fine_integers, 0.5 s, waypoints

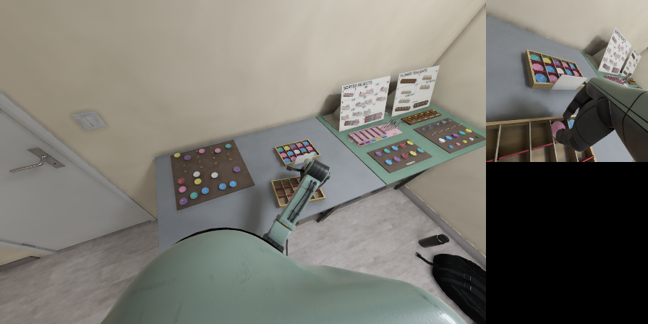R 433 -484 910, 2 -2 -100, 68 -73 2, 12, tips 19 34 149, 21 77 150, 8 52 89, -13 49 80. Base. Head -20 52. Camera 100 -26 1635, 58 -21 -79, -34 -94 0
43272,-48432,91012,29045,11434,136,1175,1908,3383,14902,2102,7701,15003,785,5236,8940,-1332,4869,7952,0,0,0,-3496,9062

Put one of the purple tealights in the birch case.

52782,-33274,93011,28335,13241,165,1176,1918,3364,14904,2097,7752,15006,746,5259,8878,-1330,4869,7963,-3,2,-1,-3480,9067
